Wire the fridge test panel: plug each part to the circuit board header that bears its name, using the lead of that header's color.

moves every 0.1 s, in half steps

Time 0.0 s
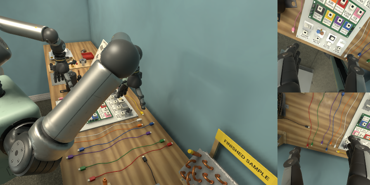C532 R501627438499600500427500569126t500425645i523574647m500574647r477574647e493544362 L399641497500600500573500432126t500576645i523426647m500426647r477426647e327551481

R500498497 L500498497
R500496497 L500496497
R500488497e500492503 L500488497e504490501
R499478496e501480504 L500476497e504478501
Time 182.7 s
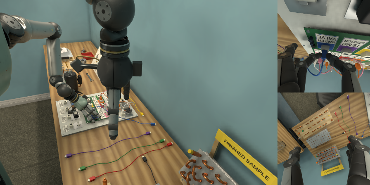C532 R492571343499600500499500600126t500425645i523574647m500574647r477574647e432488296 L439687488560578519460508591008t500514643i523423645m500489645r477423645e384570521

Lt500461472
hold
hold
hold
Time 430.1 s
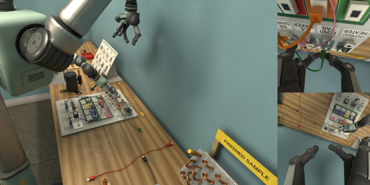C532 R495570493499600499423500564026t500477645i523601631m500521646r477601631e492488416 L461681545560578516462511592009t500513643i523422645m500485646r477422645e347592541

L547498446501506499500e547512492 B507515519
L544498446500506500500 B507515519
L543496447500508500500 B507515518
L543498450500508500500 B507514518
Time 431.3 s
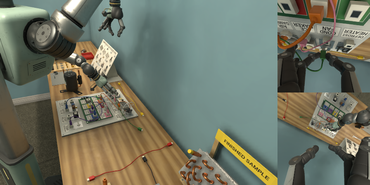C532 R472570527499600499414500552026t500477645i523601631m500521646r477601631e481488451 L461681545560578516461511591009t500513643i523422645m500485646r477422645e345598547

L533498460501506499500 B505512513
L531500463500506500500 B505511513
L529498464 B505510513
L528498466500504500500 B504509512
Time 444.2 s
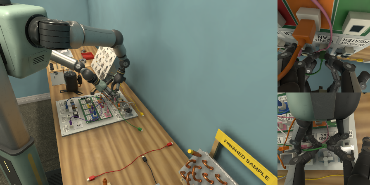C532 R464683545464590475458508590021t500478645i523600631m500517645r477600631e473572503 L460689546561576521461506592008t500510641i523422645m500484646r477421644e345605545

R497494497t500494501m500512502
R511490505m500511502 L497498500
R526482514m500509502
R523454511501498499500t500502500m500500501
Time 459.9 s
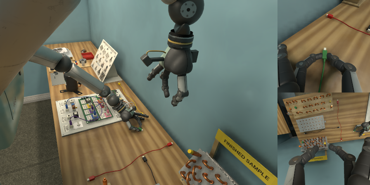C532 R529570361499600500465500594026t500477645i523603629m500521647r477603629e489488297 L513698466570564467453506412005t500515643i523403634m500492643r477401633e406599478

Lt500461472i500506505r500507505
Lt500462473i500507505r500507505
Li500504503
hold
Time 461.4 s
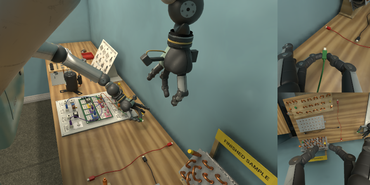C532 R529570362499600500465500594026t500477645i523603629m500521647r477603629e489488297 L512677466569564467453506412005t500514643i523413641m500491643r477415642e398588487

L499420496t500482493i500504502m500525487r500507504
L500434497t500482492i500499500m500525486r500504502
L499462499i500497498
hold
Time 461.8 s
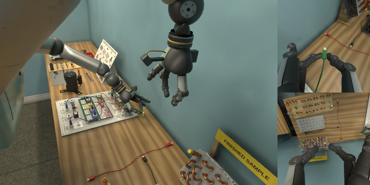C532 R529570362499600500465500594026t500477645i523603629m500521647r477603629e489488297 L512663466569564467453506412006t500515643i523417644m500491644r477421645e394581490

hold
Li500495497
hold
hold
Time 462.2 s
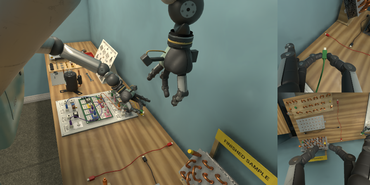C532 R529570362499600500465500594026t500477645i523603629m500521647r477603629e489488297 L513663466569564467452506412006t500515643i523415642m500491644r477421645e394581490

B499503498
B495510492
B488521483
B482532474
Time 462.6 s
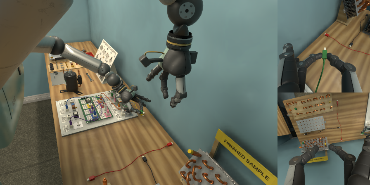C532 R527571360499600500467500595026t500477645i523603629m500521647r477603629e484488297 L513664465568564465450506413006t500515643i523412641m500491644r477421645e394581494

B477541467
B474548461
L494498503 B472553457
B470557453
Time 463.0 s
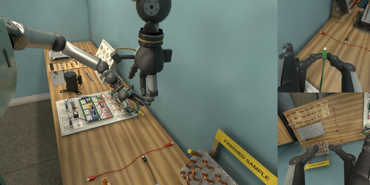C532 R509570361499600500478500598026t500477645i523603629m500521647r477603629e461488302 L507663466564564458441506420006t500515643i523412641m500491644r477421645e394581508

B470558453
B471556454
B473551458
B475546462
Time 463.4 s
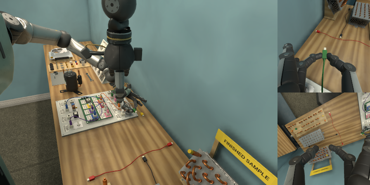C532 R490570364499600500492500600026t500477645i523603629m500521647r477603629e434488312 L503663468558564449430506428006t500515643i523412641m500491644r477421645e396581524

B480538469
B485528476
B490517485
hold
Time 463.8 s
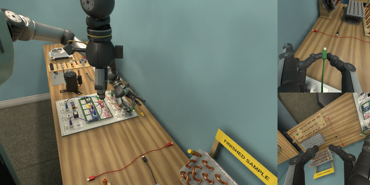C532 R480570367499600500499500600026t500477645i523603629m500521647r477603629e420488318 L500663470554564445425506434006t500515643i523412641m500491644r477421645e398581533

hold
hold
hold
hold
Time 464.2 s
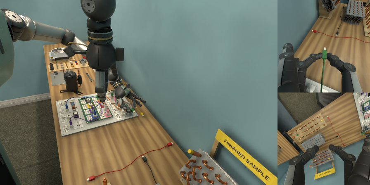C532 R481571365499600500500500600026t500477645i523603629m500521647r477603629e420488318 L501663468553564445425506434006t500515643i523412641m500491644r477421645e398581533

hold
hold
hold
hold
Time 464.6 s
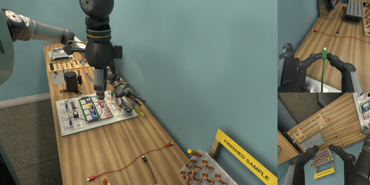C532 R480570366499600500499500600026t500477645i523603629m500521647r477603629e420488319 L500663470554564445425506434006t500515643i523412641m500491644r477421645e398581533

hold
hold
hold
L489492509506506503500
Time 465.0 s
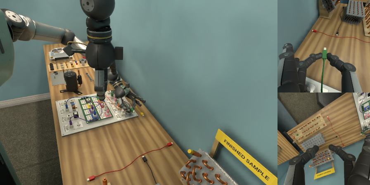C532 R480570366499600500500500600026t500477645i523603629m500521647r477603629e420488319 L500663469553564445425506434006t500515643i523412641m500491644r477421645e398581533

L482488519511512508500
L481488523517524511500t500479490m500529483
L481492523521534512500t500481491m500526485
L478490526524542512500t500479490m500529483
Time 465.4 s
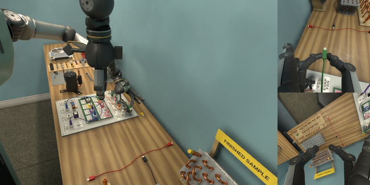C532 R480570366499600500499500600026t500477645i523603629m500521647r477603629e420488319 L497662473542572445417507445006t500515643i523412641m500491644r477421645e401576533

L475490529524546512500t500475487m500534477
L472490532526546511500t500471483m500539471
L469492532527546507500t500468480m500543465
L469492532527546504500t500465476m500547458
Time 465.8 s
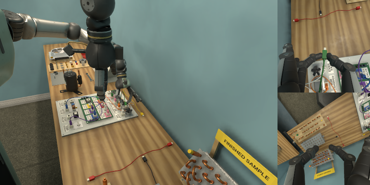C532 R480571366499600500500500600026t500477645i523603629m500521647r477603629e420488319 L491661480518584450403507476006t500515643i523412641m500491644r477421645e410570530

L469492532527548504500t500462472m500549451
L469492532528548500500m500549452
L469494532527548498500e525470485
L467496532527546495500t500464475m500548455
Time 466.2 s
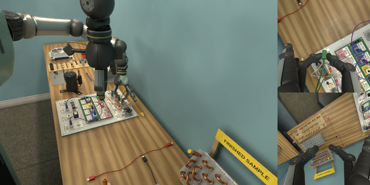C532 R480570366499600500499500600026t500477645i523603629m500521647r477603629e420488319 L484659489500594466402507518005t500514643i523412641m500491644r477421645e415564528

L468496533527546493500t500469480i500501500m500544463r500501500
L464496534525548491500t500473485i500502501m500539471r500503501
R496498499 L465496533524548490500t500478489i500503502m500533478r500504501
L465496533521546487500t500483493i500505503m500527485
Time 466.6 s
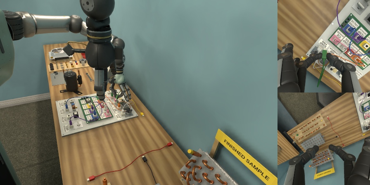C532 R480570366499600500499500600026t500477645i523603629m500521647r477603629e420488318 L477659497498599484415506552006t500514643i523413641m500491644r477424646e413560530

L465498533520546486500i500503501
L465496533520546483500t500482492i500499499m500526485r500499500
L464498534518548481500i500499499r500498499
L462500536515548481500t500479489i500502501m500529482r500498499
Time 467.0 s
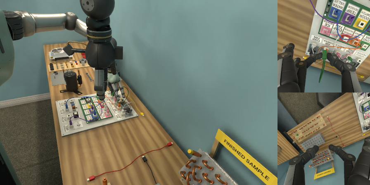C532 R480570366499600500500500600026t500477645i523603629m500521647r477603629e420488319 L471659504505600497435506576006t500515644i523416643m500491644r477425646e404558536

L464500534514548480500r500498499
L465500536512546479500r500499500
L464500537511548477500t500479490i500502501r500499500
L462500539507548476500
